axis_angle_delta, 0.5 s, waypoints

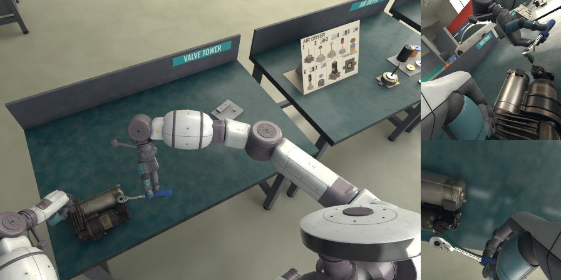R 691 265 129, -87 36 -32, 23 -27 -93, 12, tips 21 41 153, 34 71 154, 9 76 154. L 812 538 97, 12 -16 -98, -54 81 -20, 0, tips 30 -55 100, 25 -63 154, 8 -54 93. Base. Camera 209 402 1134, 45 -37 -81, -58 -81 5

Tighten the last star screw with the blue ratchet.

right position: -4.3 4.0 -0.5; rotation: -0.02 0.00 -1.00 32.7; gripper: 0.0; thumb: 1.5 4.7 -2.4; index: -0.3 -1.4 -0.6; middle: -0.2 -2.9 -1.7
left position: 0.2 0.1 -2.1; rotation: 0.72 0.69 -0.05 1.3; thumb: 0.0 0.0 0.0; index: 0.0 -0.4 0.1; middle: 0.0 0.0 0.0
base: 0.0 0.0 0.0
